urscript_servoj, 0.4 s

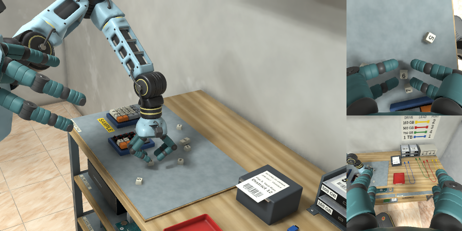R joints 77 36 -29 122 84 -84 112, 429 -34 465, 48 74 -47, 84 -55 -1, 112, tips 19 -66 131, 19 66 131, -19 66 131, -19 -66 131. L joints 29 115 -65 125 -81 40 -124, 306 425 34, 15 -15 -98, -70 -72 0, 18, tips 19 17 110, 19 -17 109, -19 -17 109, -19 17 109. Torso joints 714. Base. Camera 805 -400 705, -41 78 -48, 87 49 5
servoj([1.3469, 0.6223, -0.5078, 2.1255, 1.4636, -1.4673, 1.9537]) # right
rq_move(0) # right
set_thumb([0.019, -0.066, 0.131]) # right
set_index([0.019, 0.066, 0.131]) # right
set_middle([-0.019, 0.066, 0.131]) # right
set_ring([-0.019, -0.066, 0.131]) # right
servoj([0.5109, 1.9991, -1.1359, 2.1860, -1.4177, 0.7057, -2.1684]) # left
rq_move(214) # left
set_thumb([0.019, 0.017, 0.110]) # left
set_index([0.019, -0.017, 0.109]) # left
set_middle([-0.019, -0.017, 0.109]) # left
set_ring([-0.019, 0.017, 0.109]) # left
set_torso([0.714])
set_base([0.000, 0.000, 0.0000])

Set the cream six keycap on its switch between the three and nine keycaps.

servoj([1.3461, 0.6216, -0.5087, 2.1244, 1.4631, -1.4667, 1.9527]) # right
servoj([0.5038, 1.9912, -1.1440, 2.1815, -1.4315, 0.6911, -2.1625]) # left
rq_move(218) # left
set_thumb([0.019, 0.016, 0.110]) # left
set_index([0.019, -0.016, 0.109]) # left
set_ring([-0.019, 0.016, 0.109]) # left
set_base([0.000, 0.000, -0.0002])
